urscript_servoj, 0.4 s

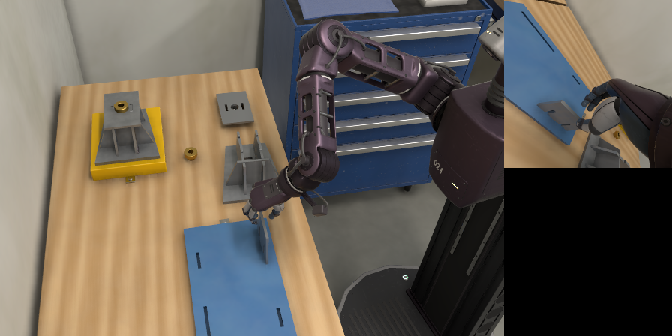R joints 121 17 -126 103 76 -73 92, 532 -66 120, -5 -23 -97, 98 -19 -1, 22, tips 12 22 104, 20 56 105, 5 56 105, -9 34 55, -18 33 50. Torso joints 610. Base. Camera 841 632 1041, -26 -65 -71, -93 36 2
servoj([2.1143, 0.2931, -2.2005, 1.8026, 1.3297, -1.2659, 1.6139])
rq_move(186)
set_thumb([0.012, 0.022, 0.104])
set_index([0.020, 0.056, 0.105])
set_middle([0.005, 0.056, 0.105])
set_ring([-0.009, 0.034, 0.055])
set_little([-0.018, 0.033, 0.050])
set_torso([0.610])
set_base([0.000, 0.000, 0.0000])

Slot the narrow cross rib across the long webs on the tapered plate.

servoj([2.0688, 0.2930, -2.2229, 1.8232, 1.2598, -1.2495, 1.6659])
rq_move(212)
set_thumb([0.012, 0.026, 0.104])
set_index([0.020, 0.051, 0.105])
set_middle([0.005, 0.052, 0.105])
set_base([0.000, 0.000, 0.0001])
